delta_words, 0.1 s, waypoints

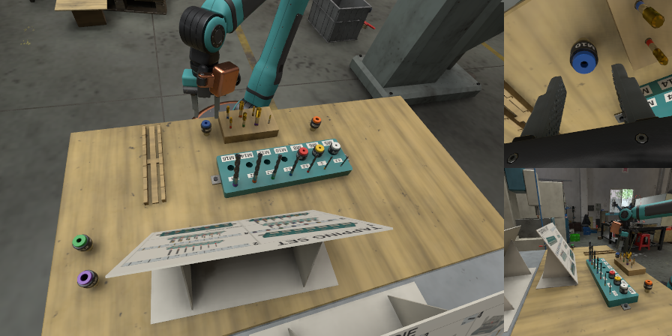R -75 536 545, 1 99 -16, 100 -1 3, 46. Camera 627, 9 83 56, 99 -11 0

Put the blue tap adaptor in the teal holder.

R left 3 down 15 away 1 tipaway 0
